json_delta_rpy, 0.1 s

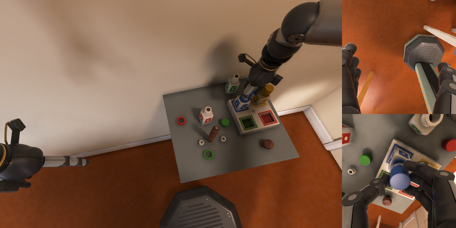R 567 -273 152, 0 1 -100, 55 -84 0, 29, tips 0 -23 145, 23 16 146, 0 24 147, -23 15 145. L 411 380 277, 0 0 -100, 0 -100 0, 126, tips 0 76 145, 23 -74 147, 0 -74 147, -23 -74 147. Base. Camera 295 65 707, 41 -4 -91, -22 -97 -6

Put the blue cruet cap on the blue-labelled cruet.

{"right": {"position": {"x": 0.0, "y": -0.3, "z": -1.0}, "grip": 0.11}}
